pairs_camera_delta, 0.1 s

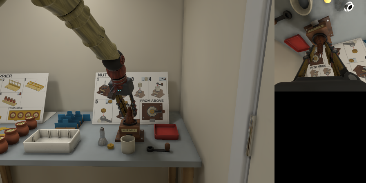R -37 92 929, 20 76 62, -92 -8 38, 39. Camera 444, -2 -97 -25

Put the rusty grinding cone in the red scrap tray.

position x=+0 y=+1 z=+0 rotation rx=-0.1 ry=-0.1 rz=+0.0 grip=-27
